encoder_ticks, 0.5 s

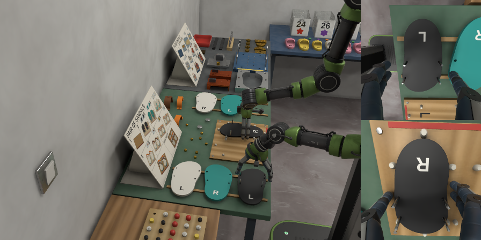R joints -2 0 74 -42 -75 -83, 442 -280 27, -1 0 -100, -12 99 0, 117, tips 0 -67 145, 12 66 147, -12 68 147. L joints -23 -18 100 -17 -45 -154, 384 119 81, 0 0 -100, 100 -8 0, 119, tips 0 68 147, 12 -68 148, -12 -68 148. Torso joints 816. Base. Camera 449 1327 1139, 17 -81 -56, -98 -20 0
2026,2045,2890,1574,1200,1100,117,0,-67,145,12,66,147,-12,68,147,1791,1842,3187,1859,1538,293,119,0,68,147,12,-68,148,-12,-68,148,816,0,0,2048

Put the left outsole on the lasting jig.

2007,1934,3139,1593,1143,951,126,0,-74,145,12,71,147,-12,72,146,1809,1849,3160,1937,1585,172,126,0,73,145,12,-71,147,-12,-71,147,816,0,0,2048
